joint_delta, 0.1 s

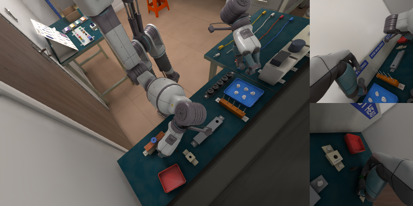R joints 12 0 17 103 -47 -113 50, 420 -462 803, -40 3 -92, -5 -100 -1, 3, tips 24 40 133, 27 73 135, 8 54 89. L joints 73 43 -98 119 2 -39 68, 581 -53 966, 36 -24 -90, -61 67 -42, 14, tips 24 -34 133, 26 -83 135, 9 -54 93. Torso joints 569. Camera 612 -537 1470, -47 29 -83, 78 58 -24

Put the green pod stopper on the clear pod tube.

R500500500499500500500497t500501500i500498499m500500496 L500500500500500500500499t500500500i500500500m500500500
